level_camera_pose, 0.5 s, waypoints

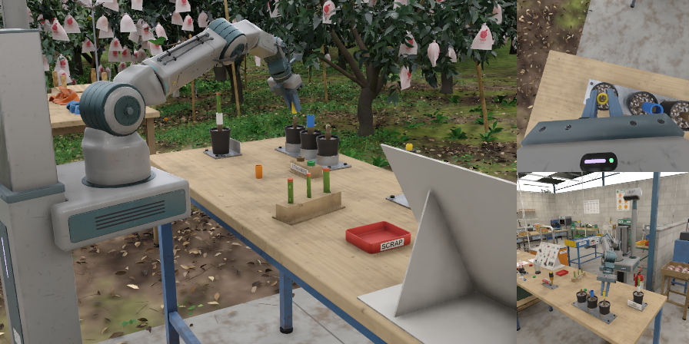R 115 325 1942, 34 89 32, 71 -1 -71, 17. Base. Camera 480, -1 27 96, 100 2 0
R529581736534589532571499429017 B500500500

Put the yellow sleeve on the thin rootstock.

R529587736534588532571499429014 B501500500
